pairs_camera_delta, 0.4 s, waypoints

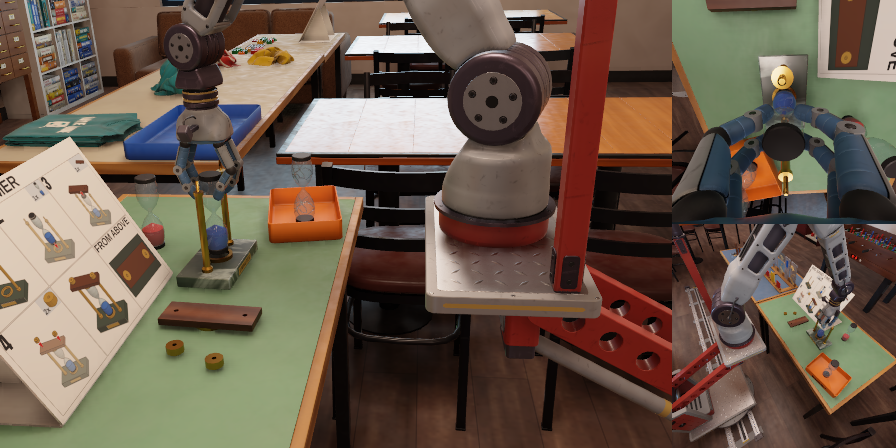R -224 -63 1186, 3 92 39, -98 -4 18, 21, tips 19 -18 146, 18 19 146, -18 19 146, -18 -20 146. Base. Camera 1337, -3 -92 -39

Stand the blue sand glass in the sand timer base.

position x=+1 y=+14 z=+6 grip=-15 thumb thumb_x=+0 thumb_y=+9 thumb_z=-3 index index_x=+0 index_y=-13 index_z=-5 middle middle_x=+0 middle_y=-12 middle_z=-4 ring ring_x=+0 ring_y=+11 ring_z=-4 | base forward=+0 left=+0 turn_left=+0.0
